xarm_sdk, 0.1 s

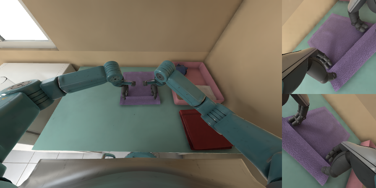R 480 -83 846, -35 -3 -94, 93 8 -35, 28, tips 15 25 124, 21 68 125, 4 68 126. L 476 99 846, -35 2 -94, -94 5 35, 27, tips 15 -26 124, 21 -68 125, 4 -67 125. Base. Head 0 55. Camera 148 0 1333, 57 0 -82, 0 -100 0
right.set_servo_cartesian([479.6, -82.7, 845.6, -159.5, 0.2, 94.8])
right.set_gripper_position(247)
right.move_thumb(15.4, 25.2, 124.2)
right.move_index(20.8, 68.3, 125.2)
right.move_middle(4.4, 68.0, 125.5)
left.set_servo_cartesian([475.6, 98.8, 845.9, 159.6, -0.1, -93.1])
left.set_gripper_position(235)
left.move_thumb(15.2, -25.9, 124.0)
left.move_index(21.1, -68.0, 125.2)
left.move_middle(4.2, -67.0, 125.0)
base.move(0.0, 0.0, 0.0)
head.move(0.0, 54.9)

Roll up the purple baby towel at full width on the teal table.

right.set_servo_cartesian([480.6, -82.6, 850.4, -161.2, 0.1, 94.8])
right.set_gripper_position(259)
right.move_thumb(15.4, 24.5, 124.1)
right.move_index(20.9, 69.3, 125.1)
right.move_middle(4.4, 68.6, 125.1)
left.set_servo_cartesian([476.6, 98.8, 850.1, 161.4, 0.0, -93.1])
left.set_gripper_position(254)
left.move_thumb(15.3, -25.3, 124.2)
left.move_index(21.1, -68.9, 125.2)
left.move_middle(4.2, -68.9, 125.1)
base.move(0.0, 0.1, 0.0)
